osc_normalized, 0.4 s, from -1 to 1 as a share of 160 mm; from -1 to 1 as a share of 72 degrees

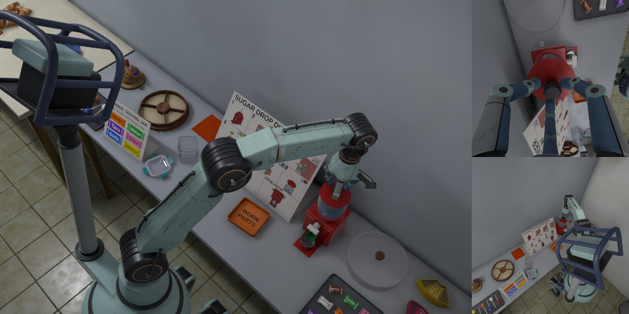R 492 -261 255, -2 -1 -100, -78 62 1, 37, tips 0 -27 147, 23 13 147, -23 13 146. Base. Camera -220 -511 1324, 44 41 -80, 69 -72 1

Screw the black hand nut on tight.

[0.000, 0.000, 0.000, 0.000, 0.000, 0.000, 0.68, 0.000, 0.029, 0.000, 0.010, 0.004, 0.002, 0.032, -0.017, -0.007, 0.000, 0.000, 0.000]
